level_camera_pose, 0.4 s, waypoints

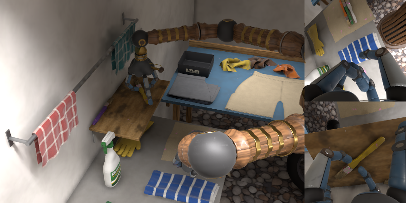R -66 1078 1581, 0 100 0, -95 0 -31, 32, tips 0 -26 162, 144 -1 159, 0 25 163, -145 0 158. L 143 1107 1075, 1 88 47, 100 0 -2, 38, tips 0 30 175, -27 0 110, 0 -27 179, 12 0 139. Base. Camera 2206, -1 59 81, 100 1 0
R484770645500600500405500469032t500500500i500500500m500500500r500500500 L536777519501588547600500498038t500500500i500500500m500500500r500500500 B500500500

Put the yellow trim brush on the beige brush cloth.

R484770645500600500405500470032t500501501i502500498m500501500 Li501500504r505500489
